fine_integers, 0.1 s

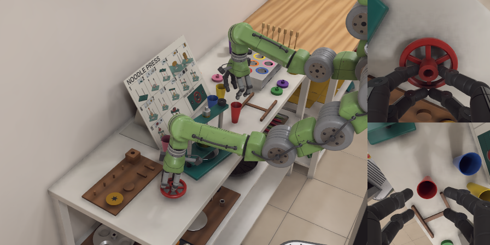R 471 -330 150, -2 -1 -100, 69 -72 -1, 45, tips 18 -31 146, 18 31 147, -18 31 147, -18 -31 147. L 642 121 45, 17 2 -98, -17 98 -1, 23, tips 18 19 147, 18 -20 146, -18 -8 143, -18 7 142. Base. Camera 369 1242 1216, 15 -77 -62, -98 -20 1
47129,-32984,15024,29128,11709,-335,4527,1789,-3053,14627,1842,3074,14678,-1842,3086,14660,-1842,-3132,14652,64212,12070,4519,-2596,29554,146,2285,1810,1874,14681,1842,-2011,14643,-1842,-761,14255,-1842,711,14227,0,0,0

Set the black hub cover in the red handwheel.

44988,-37989,14988,30743,5862,-890,4511,1793,-3074,14630,1842,3131,14669,-1842,3143,14650,-1842,-3054,14670,64699,11239,9265,-2542,29570,150,844,1810,894,14356,1842,-650,14207,-1842,-644,14204,-1842,564,14227,-8,9,2
